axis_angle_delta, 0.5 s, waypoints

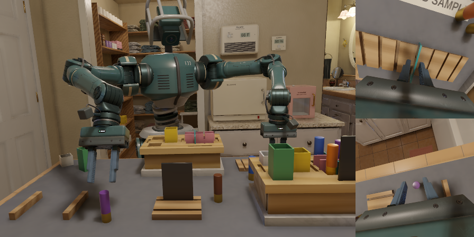R 670 -388 122, 46 -19 -87, -40 -92 -1, 41. L 559 214 47, 0 -1 -100, -40 -92 1, 22. Base. Camera 1280 -406 365, -93 32 -18, 34 94 -4

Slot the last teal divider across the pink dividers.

right position: 0.0 0.0 0.0
left position: 0.0 0.0 -0.1; gripper: 0.0
base: 0.0 0.0 0.0
